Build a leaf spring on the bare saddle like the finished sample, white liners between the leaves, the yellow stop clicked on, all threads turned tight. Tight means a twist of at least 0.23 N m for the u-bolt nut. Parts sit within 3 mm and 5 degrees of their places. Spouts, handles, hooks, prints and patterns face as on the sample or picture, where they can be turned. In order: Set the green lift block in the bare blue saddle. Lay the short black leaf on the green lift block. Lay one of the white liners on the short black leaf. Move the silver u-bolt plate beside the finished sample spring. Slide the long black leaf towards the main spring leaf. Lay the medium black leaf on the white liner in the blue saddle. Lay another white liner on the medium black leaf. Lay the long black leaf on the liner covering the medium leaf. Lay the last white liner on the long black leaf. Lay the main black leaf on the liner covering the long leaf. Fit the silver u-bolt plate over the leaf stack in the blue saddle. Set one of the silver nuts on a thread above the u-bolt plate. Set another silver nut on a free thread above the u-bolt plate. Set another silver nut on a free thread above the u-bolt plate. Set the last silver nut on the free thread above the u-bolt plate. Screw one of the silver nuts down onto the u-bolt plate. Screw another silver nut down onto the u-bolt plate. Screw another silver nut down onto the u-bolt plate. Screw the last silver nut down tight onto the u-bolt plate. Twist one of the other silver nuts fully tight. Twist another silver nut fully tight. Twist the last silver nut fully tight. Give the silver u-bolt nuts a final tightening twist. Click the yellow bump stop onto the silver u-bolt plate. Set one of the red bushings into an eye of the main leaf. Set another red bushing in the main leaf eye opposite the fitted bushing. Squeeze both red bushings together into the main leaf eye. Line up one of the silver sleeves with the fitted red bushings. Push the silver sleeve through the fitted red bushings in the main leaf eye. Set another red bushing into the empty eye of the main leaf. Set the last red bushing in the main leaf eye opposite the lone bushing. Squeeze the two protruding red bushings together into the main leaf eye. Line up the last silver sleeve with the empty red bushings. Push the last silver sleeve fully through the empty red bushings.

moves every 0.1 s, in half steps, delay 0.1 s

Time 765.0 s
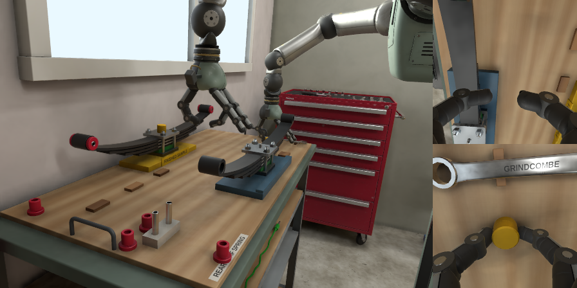C515 R554575572500600500591500458022t500480645i523599632m500520646r477599633e610460594 L492536437501600500409501542026t500522629i523398629m500479631r477398629e521439374

Rt500535480i500494505r500494505
Ri500493505m500449464r500493505
Ri500493504r500493505
R502496499i500493504r500496503
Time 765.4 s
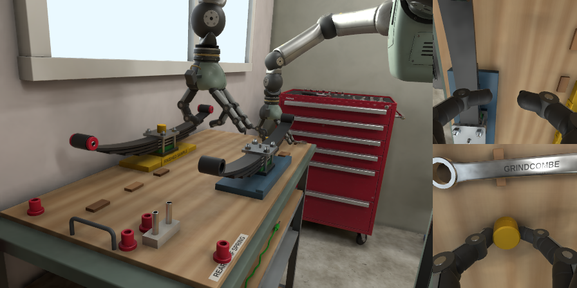C515 R554575572500600500591500458022t500481644i523591638m500521646r477591638e610460594 L492536437501600500409501542026t500522629i523398629m500479631r477398629e521439374

R506484508i500493504r500496502
R511470519i500493504r500499501
R515450528i500493504
R516434530i500494503r500498501
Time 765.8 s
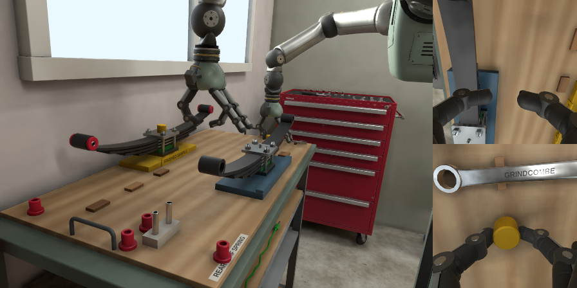C515 R555570575500600500591500458022t500481644i523583643m500521646r477588641e615456596 L492536437501600500409501542026t500522629i523398629m500479631r477398629e521439374

R511418519t500534481r500499500e528456509
R505410506e516450501
R501410497r500498501
R498414490i500499500r500495502
